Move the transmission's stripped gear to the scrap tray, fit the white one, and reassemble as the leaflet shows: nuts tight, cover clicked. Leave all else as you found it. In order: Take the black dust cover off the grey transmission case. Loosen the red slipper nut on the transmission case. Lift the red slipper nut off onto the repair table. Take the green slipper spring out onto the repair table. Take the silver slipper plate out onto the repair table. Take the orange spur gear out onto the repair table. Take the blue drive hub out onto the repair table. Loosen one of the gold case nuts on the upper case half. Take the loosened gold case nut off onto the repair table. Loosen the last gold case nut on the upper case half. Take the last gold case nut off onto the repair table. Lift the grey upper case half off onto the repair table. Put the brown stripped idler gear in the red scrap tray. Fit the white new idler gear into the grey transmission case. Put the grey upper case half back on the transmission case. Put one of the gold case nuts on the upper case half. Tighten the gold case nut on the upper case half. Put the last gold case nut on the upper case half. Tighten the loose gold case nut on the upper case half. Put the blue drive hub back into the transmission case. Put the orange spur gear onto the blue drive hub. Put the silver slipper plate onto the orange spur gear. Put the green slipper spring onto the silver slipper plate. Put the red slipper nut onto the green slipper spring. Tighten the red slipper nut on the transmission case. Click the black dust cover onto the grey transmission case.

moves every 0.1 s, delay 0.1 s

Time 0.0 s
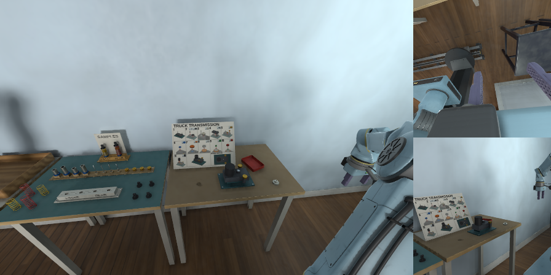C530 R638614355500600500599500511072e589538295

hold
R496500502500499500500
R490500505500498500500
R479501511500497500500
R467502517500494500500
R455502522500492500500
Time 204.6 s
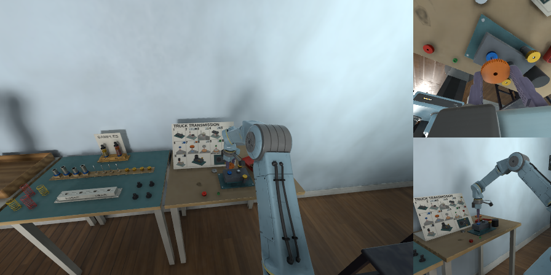C530 R530641409500600500568500573044e542553337

hold
hold
hold
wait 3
R500501499
R499502499
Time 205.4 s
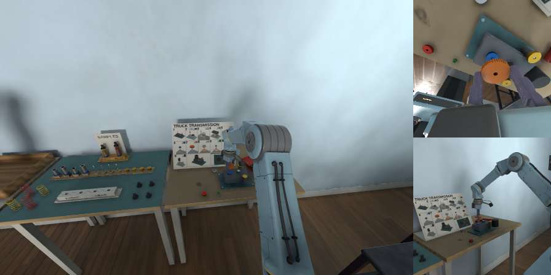C530 R530642409500600500568500573044e542553337

R499504500
R500506500
R501508500
R500508500
R500507500
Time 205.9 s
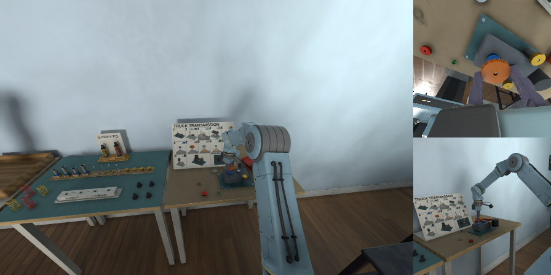C530 R530645408500600500568500573044e541554338

R500506500
R500505500
R500504500
hold
hold
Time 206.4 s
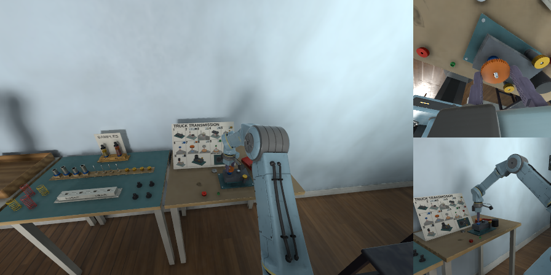C530 R530647408500600500568500573044e541555339

hold
hold
R500502500
R500505500
R500509500
R500510500
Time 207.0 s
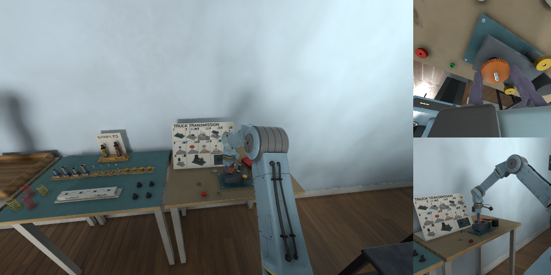C530 R530649409500600500568500573044e541556340

R500509500
R500507500
R500505500
R500503500
hold
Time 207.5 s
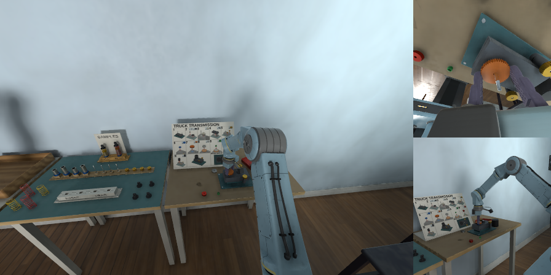C530 R530653409500600500568500573044e541557341

hold
R500500500500500500510
R500500500500500500508
hold
hold
R499497499500500500504
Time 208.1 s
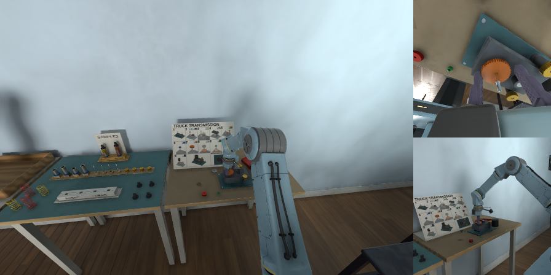C530 R530653409500600500568500573053e541557341

R498492497
R495486499500501500500
R493482504500502500500
R488487512500504500487
R481499520500507500500
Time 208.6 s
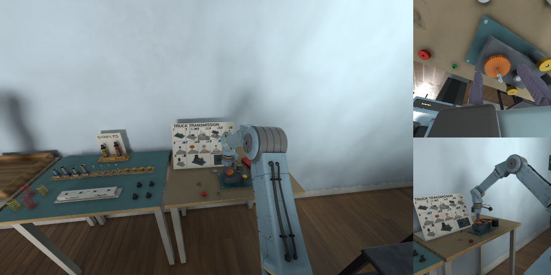C530 R528646409500600500570500572056e539556340

R474513528500509500500
R470524533500510500500
R470530533500511500500
R473531528500510500500
R481525520500507500500
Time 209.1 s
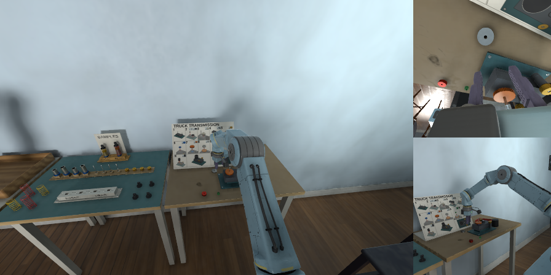C530 R513656425500600500581500558044e528576352

R488519513500504500500
R494513508501503500500
R497507503501501500500
R499503501
hold
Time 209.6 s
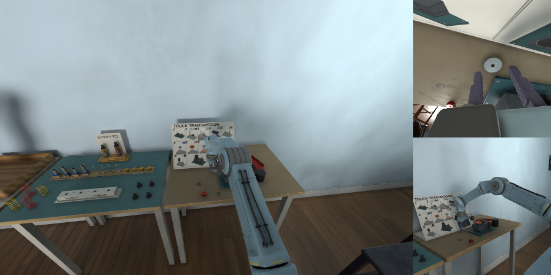C530 R508664430500600500585500553044e525584356

hold
hold
R500507500
R501514500
R501514500
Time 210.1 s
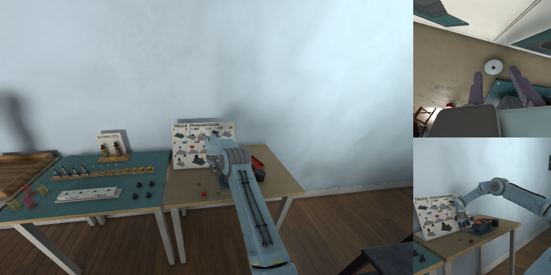C530 R508668430500600500585500553044e525586356

R501508500500500500460
R501504500500500500460
R502502501500500500460
R502501501
hold
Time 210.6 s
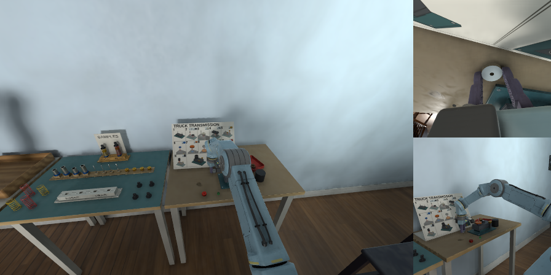C530 R509669430500600500585500553033e526587357

hold
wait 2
R500495500
R500488500
R501476499
R504467497500499500500
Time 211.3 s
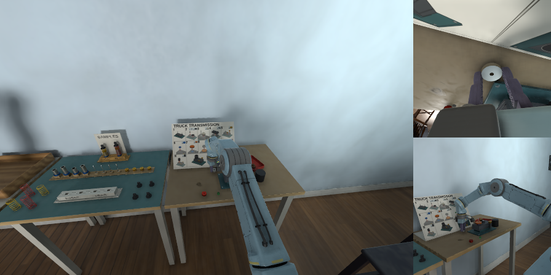C530 R509664430500600500585500553032e526584355

R510458490500497500500
R517453484500494500500
R525456476500491500500
R531464471499489500500
R533475469499489500500
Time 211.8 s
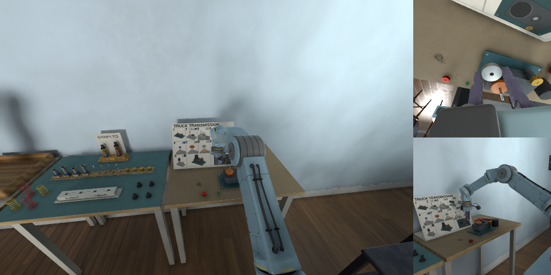C530 R520642420500600500577500563032e534563345

R531486471500489500500
R523496478500492500500
R516501485500495500500
R508505493499497500500
R502505498
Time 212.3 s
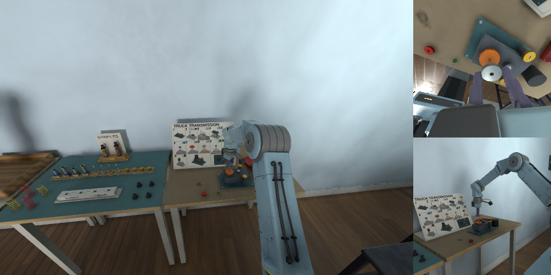C530 R531639410500600500568500573032e542553337

R500505500
R500503500
hold
R500501500
hold
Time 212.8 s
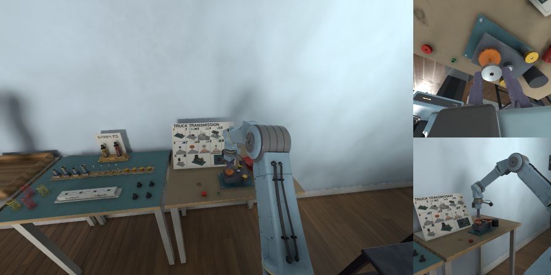C530 R531641410500600500568501573032e542554338

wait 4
R500501501
R500502501
R500504500
R500506500
R500508500
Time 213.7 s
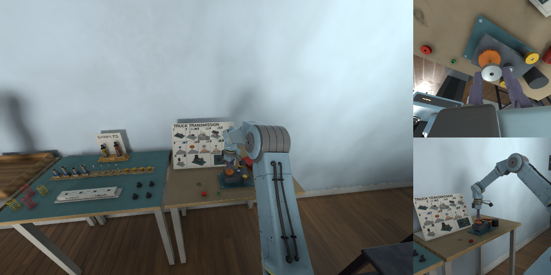C530 R531642410500600500568500573032e542554338

R500509500
R500507500
R500506500
R500505500
R500503500
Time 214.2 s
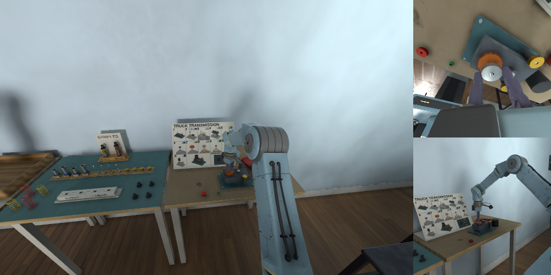C530 R531646410500600499568501573032e542556340

R500502500
hold
hold
hold
R500503500
R500506500
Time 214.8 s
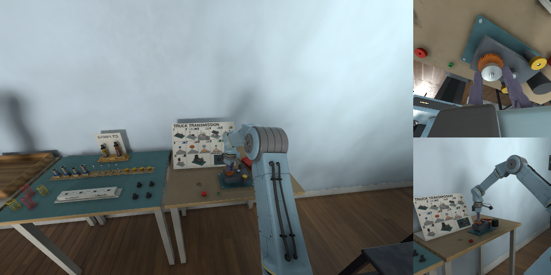C530 R531647410500600500568501573032e542556340

R500508500
R500507500
R500505500
hold
R500501500
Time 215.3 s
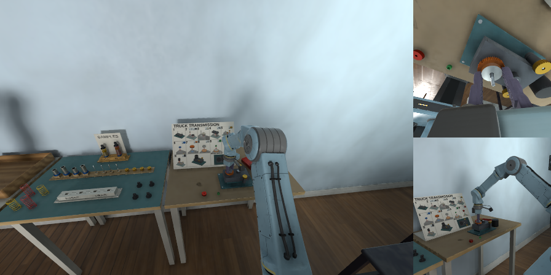C530 R531650410500600500568500573032e542557341

hold
hold
R500500500500500500510
R500500500500500500507
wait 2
R499496499500500500504
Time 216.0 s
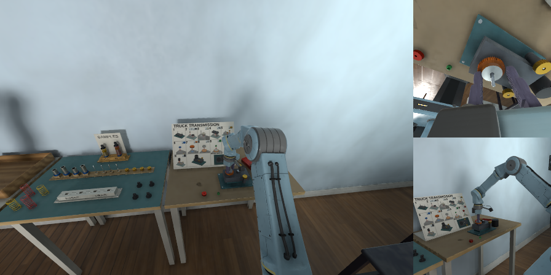C530 R531650410500600500568500573040e541557341

R498490498
R498481498
R499472499
R497471495
R492478488
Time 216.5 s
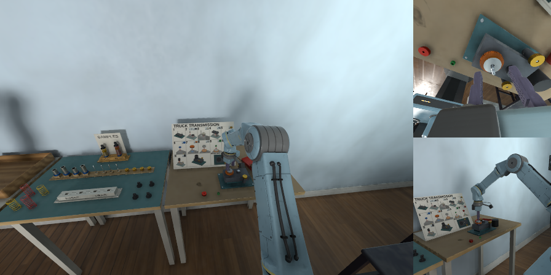C530 R530641409500600500568500573044e541552336

R486492479500500500480
R479506470
R476520465
R476531464
R480538470
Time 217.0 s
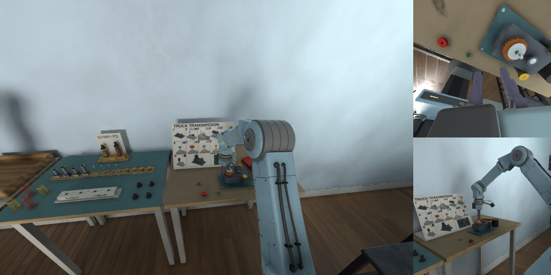C530 R521643395500600500568500573024e536546329

R485542477500500499500
R491538487
R496529493
R499517498
R500509500
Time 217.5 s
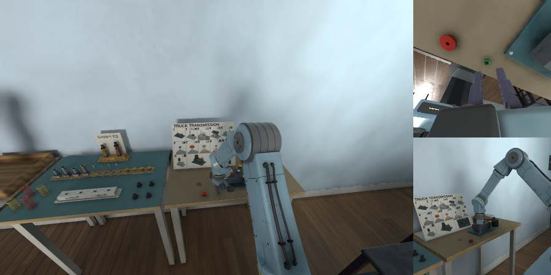C530 R515662386501600500568500573024e532551334

R500504500
hold
R500500500
hold
hold
R500503501
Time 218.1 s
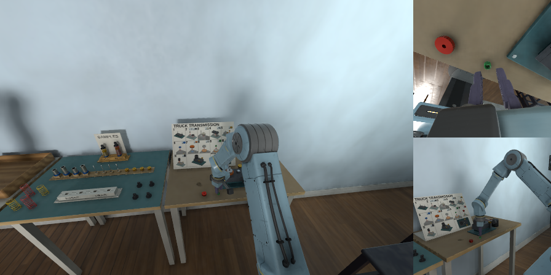C530 R515663386501600500568500573024e532551334

R499506502
R499510502
R500512501
R501511501
R501508501500500500476
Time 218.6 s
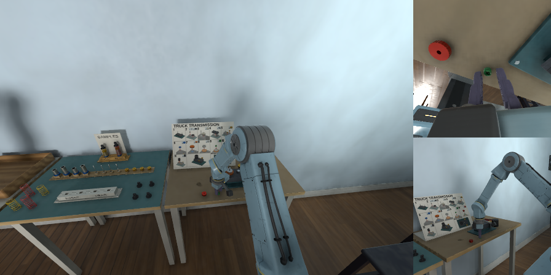C530 R515669387501600500568500573024e531554337

R501505501
R501502501
R501500501
hold
hold
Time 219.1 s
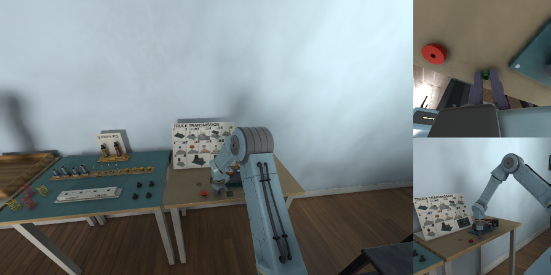C530 R515670387501600500568500573013e531555338

hold
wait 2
R500495500
R501488501
R503478504
R506469508
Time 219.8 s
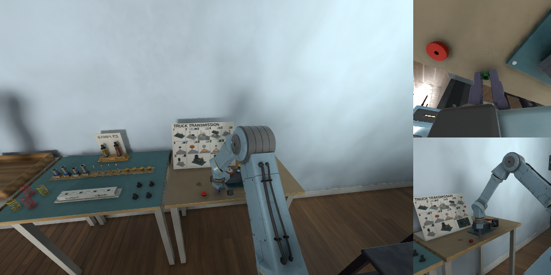C530 R516664388501600500568500573013e532553336

R511461516
R516457523
R521459530
R524464534
R524474533
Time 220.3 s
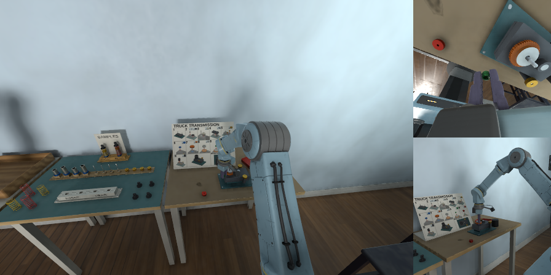C530 R526642403501600500568500573013e539549333

R522482530
R516493523
R510501516
R505506507
R502506502
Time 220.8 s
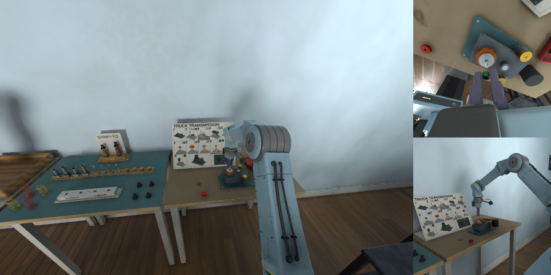C530 R533640412501600500568500573013e542554338

R500505500
R499503500
R499502500
hold
R500501500
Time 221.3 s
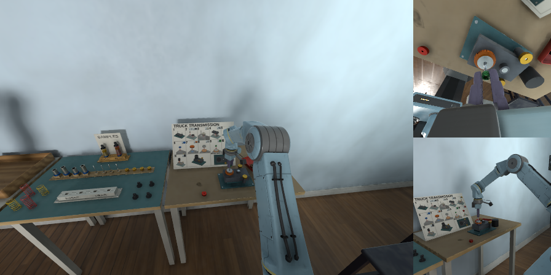C530 R532641412501600500568500573013e542555339

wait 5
R500501500
R500504500
R500507500
R500508500
R500508500
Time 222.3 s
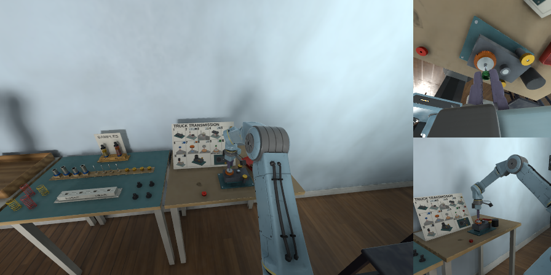C530 R533643412501600500568500573013e542556340

R500507500
R500506500
R500505500
R500504500
hold
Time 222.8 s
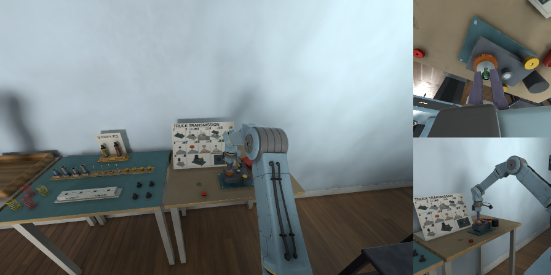C530 R532646412501600500568499573013e542557341

hold
R499500500
R499498500
hold
R500501500
R500504501
R500504500
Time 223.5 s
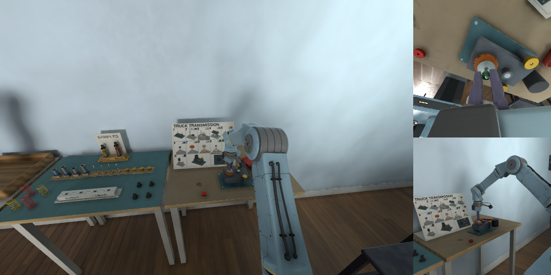C530 R532646412501600500568500573013e542557341

R500502500
hold
hold
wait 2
R500502500
R500504500
